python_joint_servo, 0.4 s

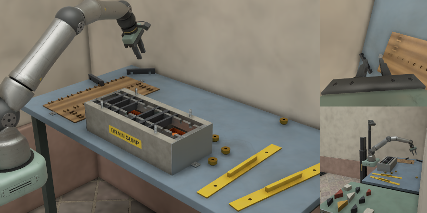R joints 0 46 26 60 -30 56 -85, 765 147 134, 41 0 -91, -84 -38 -38, 34. Torso joints 396. Base. Camera -527 -1312 777, 63 65 -42, 72 -70 -2
arm.servo_j([0.000, 0.808, 0.460, 1.043, -0.528, 0.974, -1.478])
arm.gripper.move(0.034)
torso.move(0.396)
base.move(0.000, 0.000, 0.000)

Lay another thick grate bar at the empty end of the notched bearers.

arm.servo_j([-0.105, 1.057, 0.556, 0.667, -0.545, 1.009, -1.820])
